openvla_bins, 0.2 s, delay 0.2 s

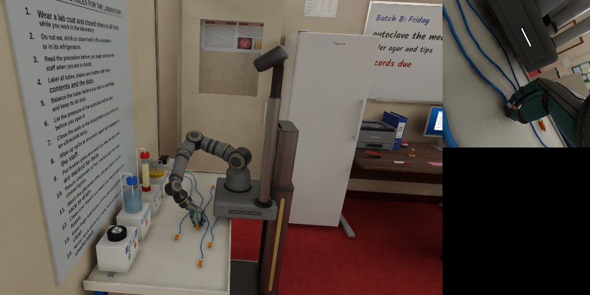R -114 368 1329, 1 99 13, 100 -2 4, 7, tips 13 29 105, 20 48 105, 6 50 106. Base. Camera 813, 5 -94 -34

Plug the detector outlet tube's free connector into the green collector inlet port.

121 107 142 126 164 141 0 127 123 130 128 130 128 128 130 129 128 128 128
